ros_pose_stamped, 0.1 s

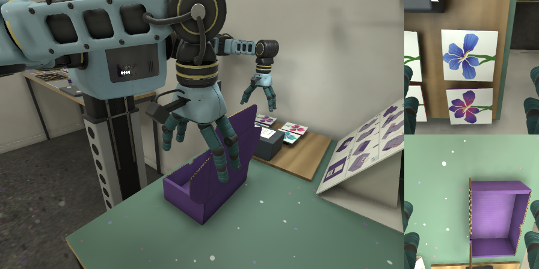R 538 -176 220, -3 10 -99, -100 0 4, 112, tips 19 -66 131, 19 66 131, -19 66 131, -19 -66 131. L 402 395 143, 0 0 -100, -100 0 0, 112, tips 19 66 131, 19 -66 131, -19 -66 131, -19 66 131. Base. Camera 733 -418 416, -55 70 -45, 78 62 3
right_pose: {position: {x: 0.5379, y: -0.1761, z: 0.2196}, orientation: {x: -0.705, y: 0.707, z: 0.048, w: 0.023}}
right_gripper: {position: 0.1117}
right_thumb: {thumb_x: 0.0185, thumb_y: -0.0657, thumb_z: 0.1310}
right_index: {index_x: 0.0186, index_y: 0.0658, index_z: 0.1309}
right_middle: {middle_x: -0.0186, middle_y: 0.0658, middle_z: 0.1310}
right_ring: {ring_x: -0.0186, ring_y: -0.0658, ring_z: 0.1311}
left_pose: {position: {x: 0.4021, y: 0.3948, z: 0.1429}, orientation: {x: -0.707, y: 0.707, z: 0.000, w: 0.001}}
left_gripper: {position: 0.1117}
left_thumb: {thumb_x: 0.0185, thumb_y: 0.0658, thumb_z: 0.1309}
left_index: {index_x: 0.0186, index_y: -0.0664, index_z: 0.1313}
left_middle: {middle_x: -0.0186, middle_y: -0.0663, middle_z: 0.1313}
left_ring: {ring_x: -0.0186, ring_y: 0.0658, ring_z: 0.1312}
base: {forward: 0.0000, left: 0.0000, turn_left: 0.000}

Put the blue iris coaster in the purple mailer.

right_pose: {position: {x: 0.5395, y: -0.1762, z: 0.2174}, orientation: {x: -0.703, y: 0.709, z: 0.048, w: 0.023}}
right_thumb: {thumb_x: 0.0185, thumb_y: -0.0637, thumb_z: 0.1310}
right_index: {index_x: 0.0186, index_y: 0.0633, index_z: 0.1308}
right_middle: {middle_x: -0.0186, middle_y: 0.0633, middle_z: 0.1310}
right_ring: {ring_x: -0.0186, ring_y: -0.0632, ring_z: 0.1312}
left_pose: {position: {x: 0.4043, y: 0.3947, z: 0.1375}, orientation: {x: -0.707, y: 0.707, z: 0.000, w: 0.000}}
left_thumb: {thumb_x: 0.0185, thumb_y: 0.0643, thumb_z: 0.1309}
left_index: {index_x: 0.0186, index_y: -0.0644, index_z: 0.1314}
left_middle: {middle_x: -0.0186, middle_y: -0.0642, middle_z: 0.1314}
left_ring: {ring_x: -0.0186, ring_y: 0.0644, ring_z: 0.1312}
base: {forward: 0.0001, left: 0.0000, turn_left: 0.000}
